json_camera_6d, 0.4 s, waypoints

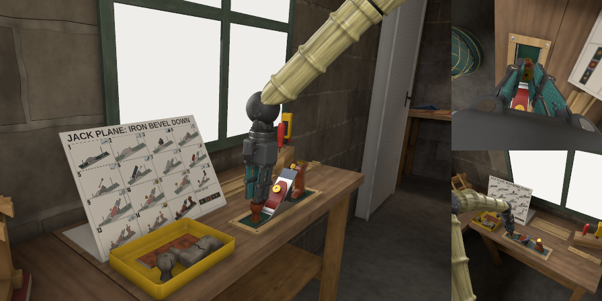R 86 115 897, -4 97 25, -69 -21 70, 19. Base. Camera 426, 3 -97 -26
{"arm": {"position": [0.086, 0.115, 0.897], "rotation": [-0.726, 0.140, -0.674, -0.687, -0.205, 0.697], "gripper": 0.019}, "base": [0.000, 0.000, 0.000]}

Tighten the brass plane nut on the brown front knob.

{"arm": {"position": [0.085, 0.117, 0.897], "rotation": [-0.770, 0.136, -0.624, -0.638, -0.215, 0.740], "gripper": 0.009}, "base": [0.000, 0.000, 0.000]}
